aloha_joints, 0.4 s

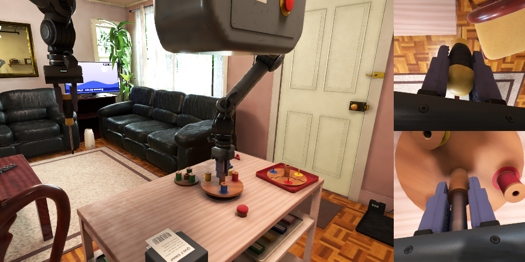R joints 50 56 -112 105 -38 -34 -52, 248 -290 885, 0 0 -100, 0 -100 0, 25. L joints 109 43 -118 116 -70 5 149, 430 220 1203, 0 0 -100, 21 98 1, 27. Torso joints 748. Base. Camera -352 436 1330, 70 -67 -27, -69 -72 1
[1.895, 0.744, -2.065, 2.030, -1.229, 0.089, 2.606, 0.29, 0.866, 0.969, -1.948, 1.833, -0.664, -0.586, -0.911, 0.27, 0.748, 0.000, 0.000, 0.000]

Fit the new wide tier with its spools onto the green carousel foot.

[1.895, 0.744, -2.064, 2.030, -1.229, 0.090, 2.605, 0.19, 0.866, 0.967, -1.947, 1.829, -0.663, -0.583, -0.912, 0.44, 0.748, 0.000, 0.000, 0.000]
